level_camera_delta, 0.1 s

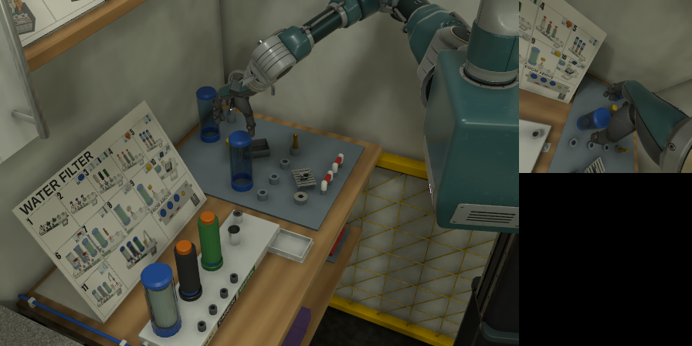R -69 735 1067, 1 100 -1, -78 1 62, 81, tips 14 -1 124, 24 95 126, 6 94 125, -10 40 66, -21 39 59. Base. Camera 962, -1 64 77, 100 2 0

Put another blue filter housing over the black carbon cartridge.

R511510532501490501501t500500500i500500500m500501500r500500499l501500499 B500500500
